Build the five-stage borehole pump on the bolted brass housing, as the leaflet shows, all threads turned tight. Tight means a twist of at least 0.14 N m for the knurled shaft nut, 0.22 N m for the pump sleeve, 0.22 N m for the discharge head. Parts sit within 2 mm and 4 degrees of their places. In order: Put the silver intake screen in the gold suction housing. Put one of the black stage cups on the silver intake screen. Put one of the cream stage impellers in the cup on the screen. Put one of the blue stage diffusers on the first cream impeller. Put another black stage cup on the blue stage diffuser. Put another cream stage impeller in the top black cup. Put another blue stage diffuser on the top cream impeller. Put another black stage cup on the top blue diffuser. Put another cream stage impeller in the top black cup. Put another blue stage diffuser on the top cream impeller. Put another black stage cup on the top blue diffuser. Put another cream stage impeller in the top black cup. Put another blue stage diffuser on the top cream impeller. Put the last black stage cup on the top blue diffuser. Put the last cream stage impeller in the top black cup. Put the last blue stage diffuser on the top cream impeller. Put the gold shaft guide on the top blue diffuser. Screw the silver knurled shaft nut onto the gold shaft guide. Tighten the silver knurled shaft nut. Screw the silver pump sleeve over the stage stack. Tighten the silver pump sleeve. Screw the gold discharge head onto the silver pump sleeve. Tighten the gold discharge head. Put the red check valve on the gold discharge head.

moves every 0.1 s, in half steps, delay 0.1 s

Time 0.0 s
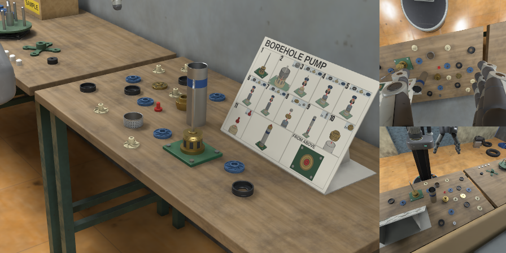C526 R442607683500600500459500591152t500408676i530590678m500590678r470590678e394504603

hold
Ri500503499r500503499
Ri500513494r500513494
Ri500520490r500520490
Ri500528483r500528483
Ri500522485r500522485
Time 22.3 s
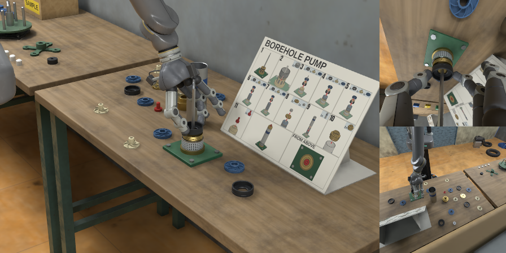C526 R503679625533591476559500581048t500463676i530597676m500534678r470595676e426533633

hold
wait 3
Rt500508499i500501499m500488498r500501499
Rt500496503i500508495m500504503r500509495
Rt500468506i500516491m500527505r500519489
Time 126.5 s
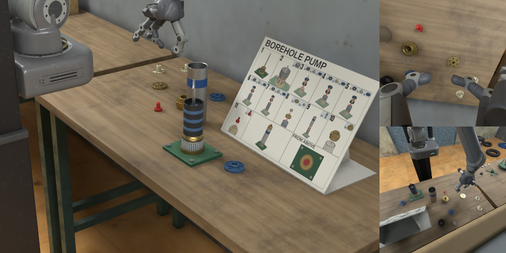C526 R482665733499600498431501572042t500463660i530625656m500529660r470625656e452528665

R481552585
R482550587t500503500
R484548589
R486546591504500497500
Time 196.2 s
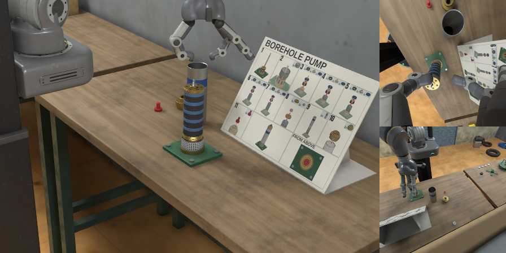C526 R509639642500600500596500526040t500467658i530624657m500530660r470624657e434505636

R517500552502464500500
R520504554502464500500
R520508554500466500500e517516532
R520510556500466500500e517518532
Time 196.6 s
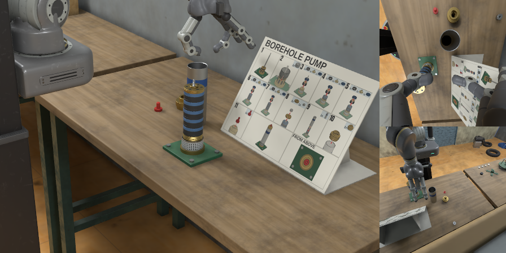C526 R513638653499600501585500552040t500467658i530624657m500530660r470625657e437508640

R522512558502464500500e522520529
R524516555502464500500
R524520557500466500500
R525524561500466500500
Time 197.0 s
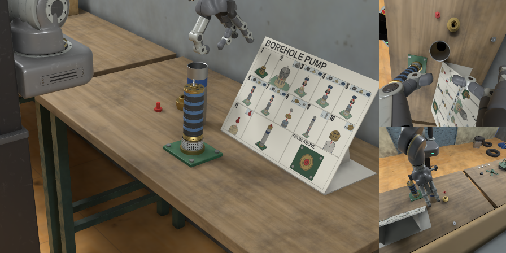C526 R518641666499600501568500573040t500467658i530624657m500530660r470625657e442512647

R525526561502464498500
R526528559502464498500
R529532561502466500500
R529536563502466500500
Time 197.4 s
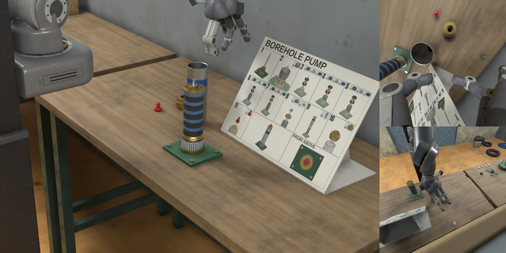C526 R523647680499600500545500589040t500467658i530624657m500530660r470625657e449519654

R529540563502464500500
R529540561502464498500
R529544563500466498500
R531546564500466498500
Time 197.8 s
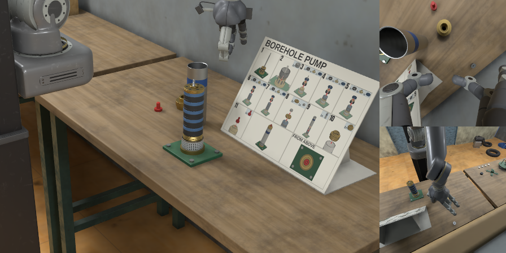C526 R530656694499600500519500598040t500467658i530624657m500530660r470625657e458529661

R531550564502464498500
R531552562502464500500
R531556562502466498500e535570532
R533560564502466498500e531576532
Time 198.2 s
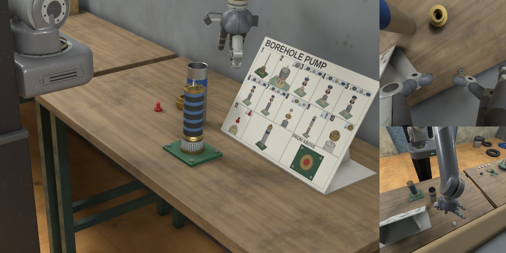C526 R536667708498600499492501600040t500467658i530624657m500530660r470625657e466542668

R529566567502464498500
R531570560502464498500
R527568551504470497500
R522560539504476497500
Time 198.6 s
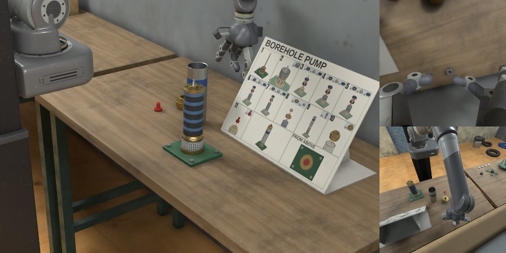C526 R543681722499600499465501594040t500467658i530624657m500530660r470625657e474562675

R513542524502482498500
R508526511502488498500
R503512504
hold
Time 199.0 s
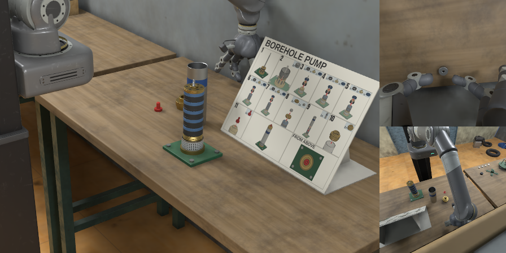C526 R547691728500600500452500588040t500467658i530624657m500530660r470625657e478574676

hold
hold
hold
R498510502t500506500m500495500
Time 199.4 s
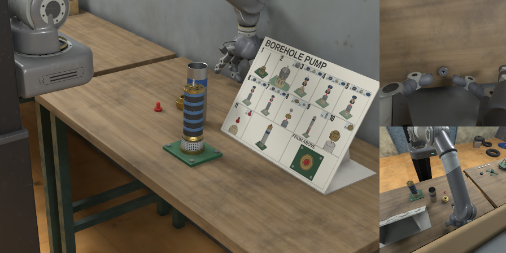C526 R547692728500600500451500587040t500467658i530624657m500530660r470625657e478574676

R497522505
R498526502m500495500
R500522502t500503500m500495500
R500516500500500500500t500502500m500495500
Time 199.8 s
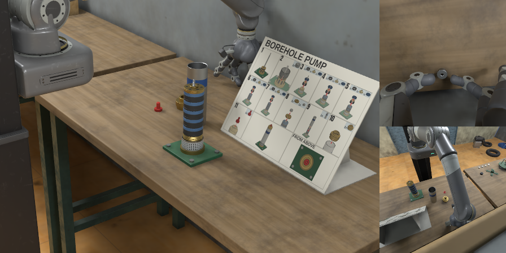C526 R546696729500600500452500587031t500472658i530624657m500526660r470625657e478577677

R500508500t500502500m500495500
Rt500503500m500495500
Rt500504500m500495500
Rt500504500m500495500
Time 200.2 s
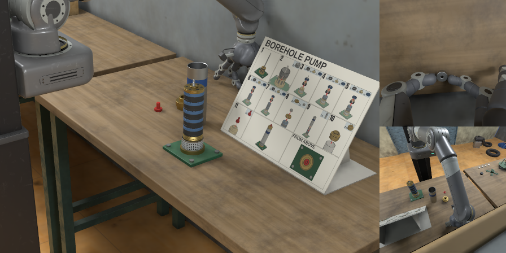C526 R546698729500600500452500587023t500474658i530624657m500520660r470625657e478579677

Rt500504500m500495500
Rt500504499m500495499
Rt500501498m500498498r500500501
Rt500502498i500496504m500495497r500496504
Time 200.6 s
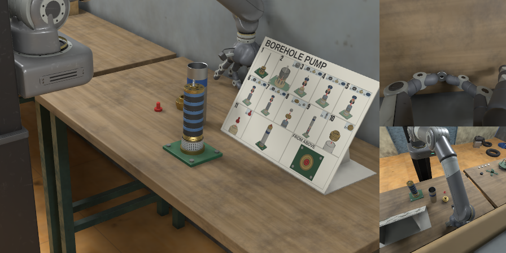C526 R546698729500600500452500587016t500477659i530624657m500516661r470625657e478579677

R500502500t500502498i500493506r500493506
R500500500t500504498i500493506m500494497r500493506
R497488496i500492506r500492506
R495472493t500505498i500492506m500493497r500492506
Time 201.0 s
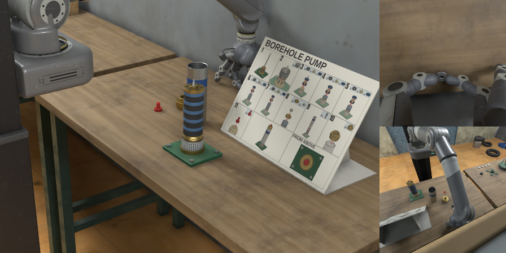C526 R546698729500600500452500587016t500477658i530618663m500516660r470618662e478579677

R489448477500498500500i500492506r500492506
R478432461498496502500i500492505m500492497r500492505
R472422445498494502500i500492505r500492505
R465424434i500493504r500492505
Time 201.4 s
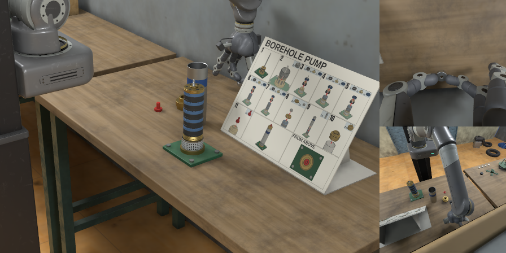C526 R543686723500600500450500586015t500477658i530608670m500516660r470608669e476566674

R462426429498496502500i500492504r500492505e465398462
R461428425498494502500e464408460
R463430422498494502500i500494503
R465432420498494502500i500494503
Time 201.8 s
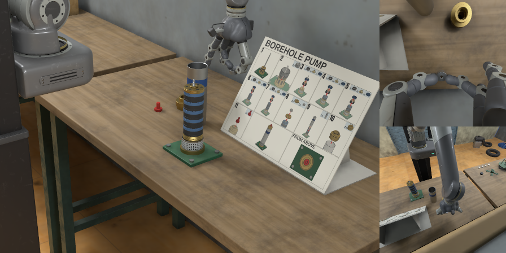C526 R534670707500600500446500584015t500477658i530600674m500516661r470600674e469543666

R466436416498494502500
R468440414498494502500
R470444411498494502500
R471450407498494500500
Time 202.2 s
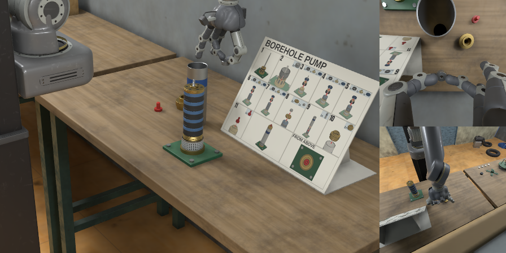C526 R527656688499600500442499582015t500477658i530595676m500516661r470599675e462526653

R473456403498492500500
R474460401498492502500
R474466401498494502500
R472470399498494500500
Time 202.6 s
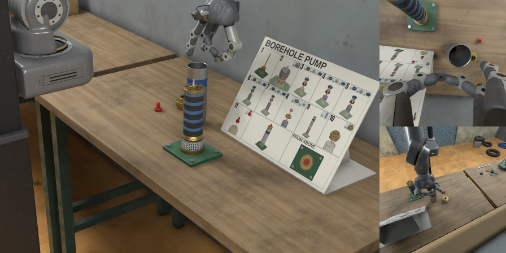C526 R521646667500600500437499578015t500477658i530595676m500516661r470599675e453514639

R468474397498492500500
R466480398498494500500
R464484398498494500500
R460486401500494500500
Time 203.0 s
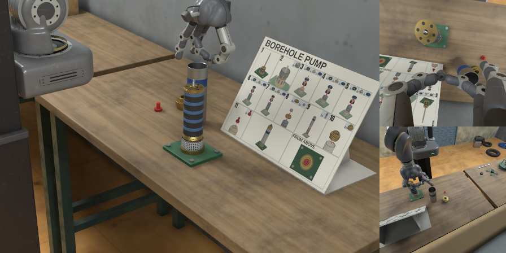C526 R514641645500600500434500575015t500477658i530595676m500516661r470599675e444507626

R460490413500496502500
R464494428
R475496449498498500500
R486498470
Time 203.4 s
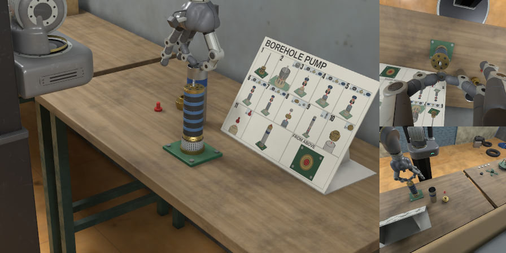C526 R505639627500600501431500573015t500477658i530595676m500516661r470599675e435502617

R492500487
hold
hold
hold
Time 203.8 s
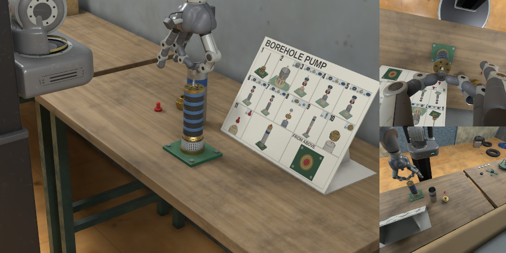C526 R504639624500600500431500572015t500477658i530595676m500516661r470599675e433502616

hold
R500510502
R500518502
R500520502
R500518500500498500500
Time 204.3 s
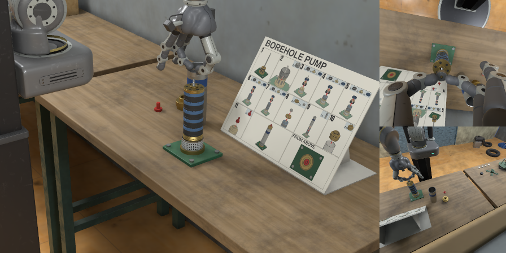C526 R504642624500600500431500572015t500477658i530595676m500516661r470599675e435502617

R498518500
R500516500
R500514500
R500512500
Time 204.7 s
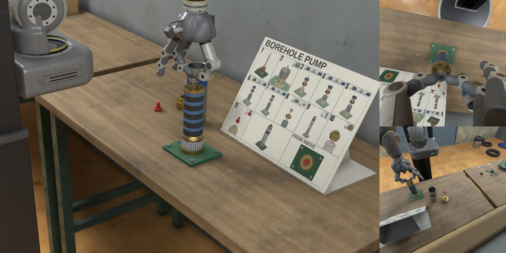C526 R504646624500600500430500572015t500477658i530595676m500516661r470599675e438503618

hold
hold
hold
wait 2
R502502500500518500500
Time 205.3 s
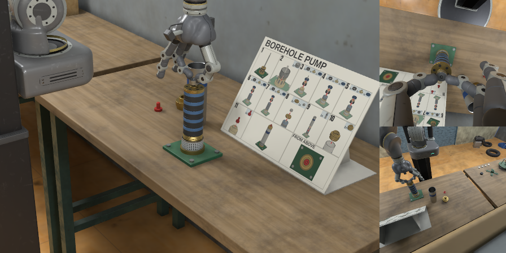C526 R504647624500600500430500572015t500477658i530595676m500516660r470599675e439503618

R502502500500538500500e502502512
R502502500500558500500
R502502500500574500500
R502502500500582500500
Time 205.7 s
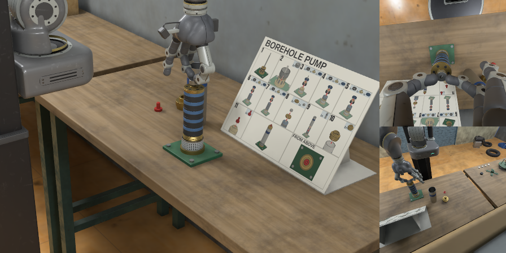C526 R504647624500600500458500591015t500477658i530595676m500516660r470599675e439504620

R502502498500584500500
R502502498500584500500
R502502498500582500500
R502502498500582500500
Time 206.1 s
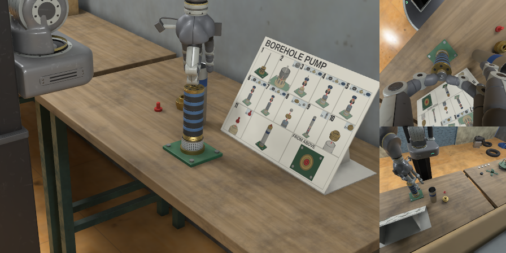C526 R504647624500600500520500598015t500477658i530595676m500516660r470599675e439504622

R502502498500582500500
R502502498500582500500
R501502496500582500500
R499502496500584500500e499504520
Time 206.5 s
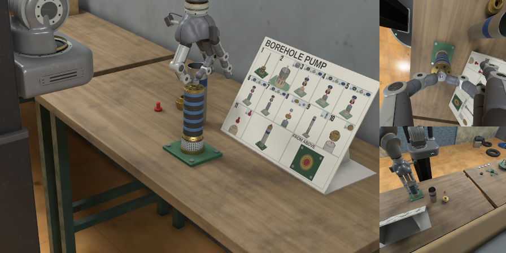C526 R505647624500600500574500567015t500477658i530595676m500516660r470599675e439504624

R499502496500584500500
R499502496500582500500
R499502496500582500500
R498502498500582500500
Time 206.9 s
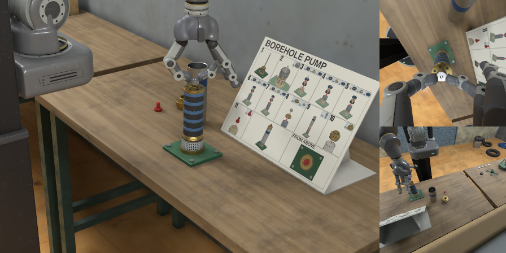C526 R505647624500600500599500511015t500477658i530595676m500516660r470599675e438505628

R498502498500582500500
R498502498500582500500
R498502498500584500500
R498502498500584500500e498508533
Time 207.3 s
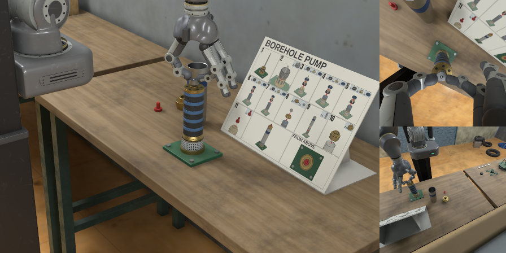C526 R504647623500600500587500450015t500477658i530595676m500516660r470599675e437505631

R498502498500582500500
R498502498500582500500
R498502500500582500500
R498502500500582500500
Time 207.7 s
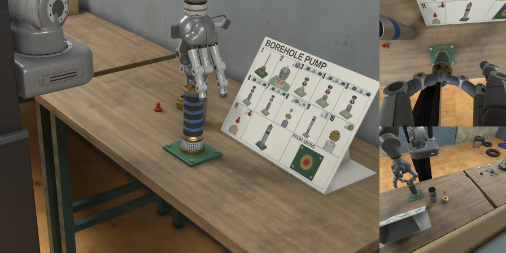C526 R504647623500600500541500409015t500477658i530595676m500516660r470599675e437507638

R498502500500582500500
R498502500500582502500
R498502502500584502500
R498502502500584500500
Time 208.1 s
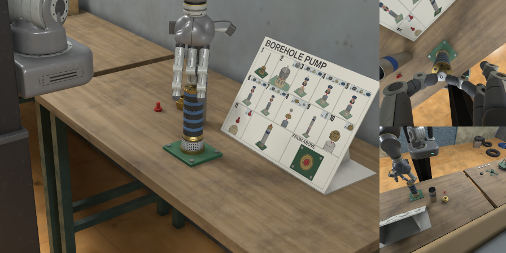C526 R504647623500600500479500402015t500477658i530595676m500516660r470599675e436510646

R498502502500582500500
R498502502500582500500e497536565
R498502502500582500500
R500502502500582500500
